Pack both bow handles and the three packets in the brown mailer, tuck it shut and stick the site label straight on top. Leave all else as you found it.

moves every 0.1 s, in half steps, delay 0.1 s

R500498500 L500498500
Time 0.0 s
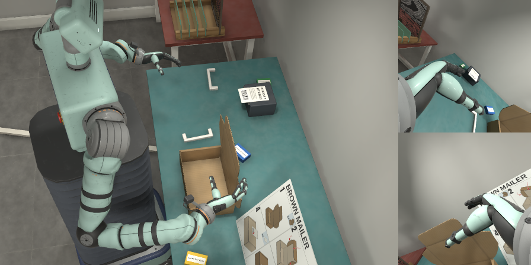C555 R534813428515511598599491486081t513490603i518589604m503590605e433829392 L485835564573517434437477425080t513510603i518411604m503411605e366818581

B500501497
R501498501 B498502490
B497505481
B496507472
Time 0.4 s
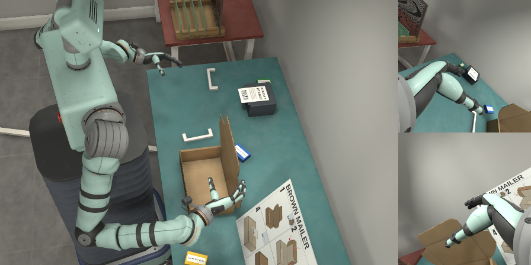C555 R532814426517511598598491484081t513490603i518589604m503590605e432829393 L487835563571517432436477427080t513510603i518411604m503411605e367818582

L498498504 B494510463
B492512454
B492514446
B491515439
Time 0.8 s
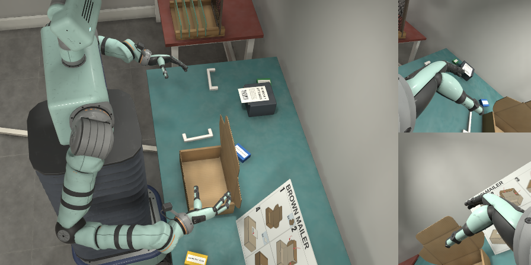C555 R517813415531511594595491470081t513490603i518589604m503590605e412829397 L492835557561517422426477437080t513510603i518411604m503411605e378818595

B490517434
B489519429
B489520425
B489520422
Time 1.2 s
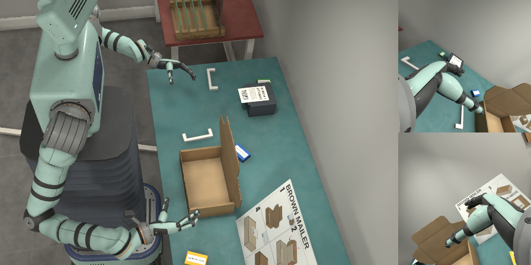C555 R496813405548511587587491452081t513490603i518589604m503590605e393829405 L498835549545517412415477452080t513510603i518411604m503411605e390818605

B488520421
B488521422
B489521423
B489520424
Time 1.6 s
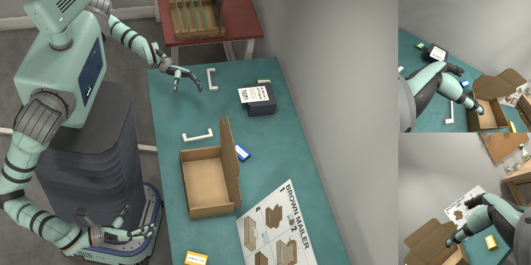C555 R462813397570511571571491431081t513490603i518589604m503590605e360829427 L503835535520517403405477477080t513510603i518411604m503411605e418818619

B489518427
B490517432
B491516438
B491515444
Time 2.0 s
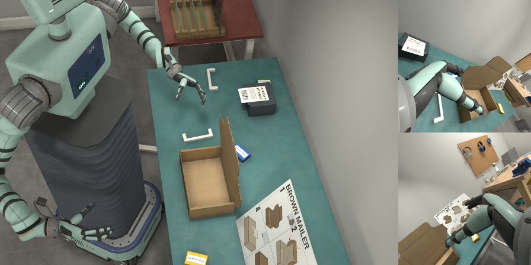C555 R438813397582511556557491418081t513490603i518589604m503590605e346829443 L505835524501517401403477495080t513510603i518411604m503411605e434818623

B492513452
B494510460
B495508469
B497506478
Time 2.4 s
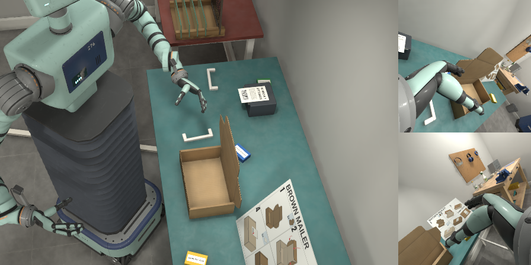C555 R420813400590511543544491411081t513490603i518589604m503590605e333829462 L505835516486517402403477510080t513510603i518411604m503411605e452818624

B498503488
hold
hold
hold
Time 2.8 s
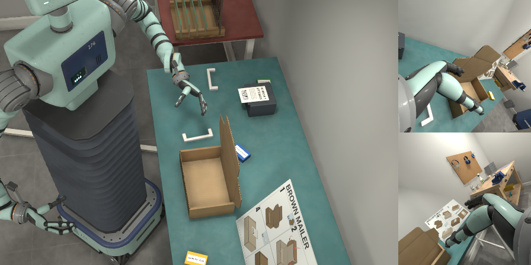C555 R417813401591511541542491410081t513490603i518589604m503590605e332829465 L505835515484517403403477512080t513510603i518411604m503411605e454818624

hold
hold
L511492512514498495500t500499501i500501501m500502500
L522488521529498490500m500501500
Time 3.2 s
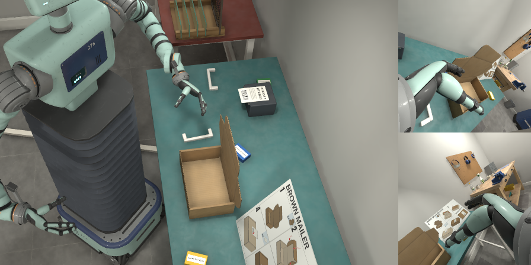C555 R417813400591511541542491410081t513490603i518589604m503590605e332829465 L505835515484518403403477511080t513510603i518411604m503411605e454818624

L536486532543498484500t500490503i500506502m500504501
L550486544556498481500t500497501i500502500m500502500
L562492557562498478500t500492502i500502501
L574500567563500477500t500485502i500506501m500504500e578414525
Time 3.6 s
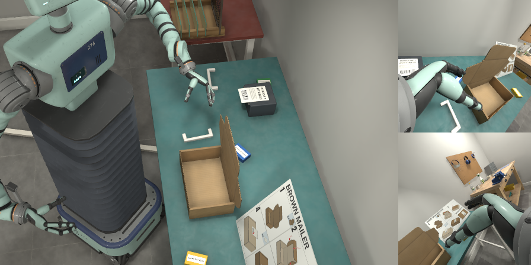C555 R417813401591511541542491410081t513490603i518589604m503590605e332829465 L514834524490553416401488504077t513505605i518417606m503414606e463811629

L580508573557502479500t501477502i500511502m500506501e570408519
L581516575550502483500t500483501i500509502e553416513
L581524575543504484500t500513497i500494498m500499499e539430507
L578528575539504486500t499519497m500497499e532442502
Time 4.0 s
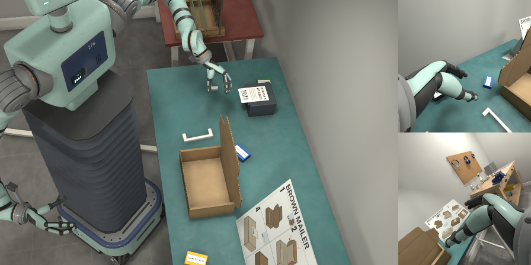C555 R417813401591511541542491410081t513490603i518589604m503590605e332828465 L534839544500585447400502504053t513487607i518424608m503419606e479788633

L577530573536504488500e530454497
L578532572534504490500t500508499
L580532573533506491500
L577536573533506491500
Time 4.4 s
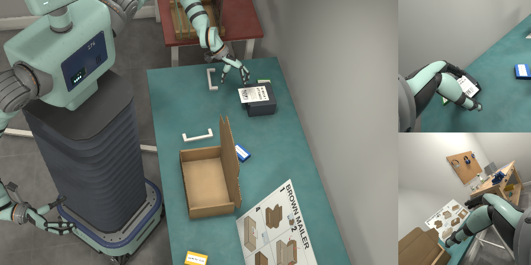C555 R417813401591511541542491410081t513490603i518589604m503590605e332829465 L549846559505595468401508509075t512505604i518420607m503416605e484781633

L576538572533504491500
L574540570533504491500
L573546569534506495500
L571552567534506498500
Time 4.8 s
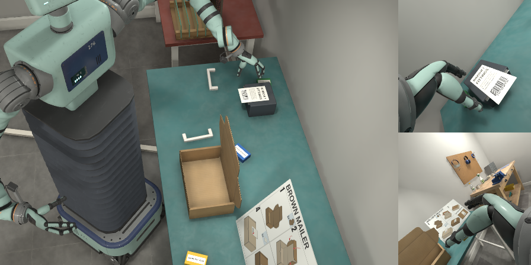C555 R417813401591511541542491410081t513490603i518589604m503590605e332829465 L566855576509599492402511515075t513506605i518419607m503416605e490781629

L566556562533504500500
L559558551530504502500
L547550541525504504500
L532538528518502502500
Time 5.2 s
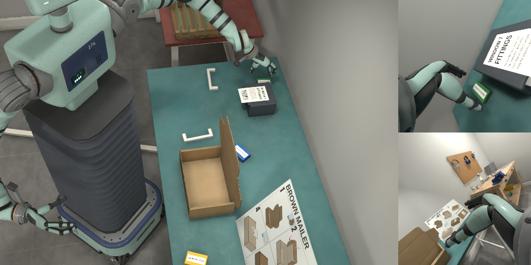C555 R417813401591511541542491410081t513490603i518589604m503590605e332829465 L581868590508599514402505521075t513505605i518419607m503416605e497788620

L514520512510502502500
hold
L499498496501500499500
hold
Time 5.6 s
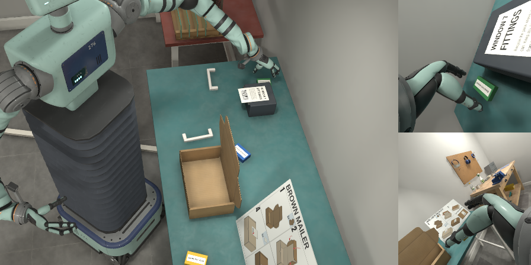C555 R418813401591511541542491410081t513490603i518589604m503590605e332829465 L584872593507598521403502523075t513505605i518419607m503416605e500792615

hold
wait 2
L499496499
L497494497
hold
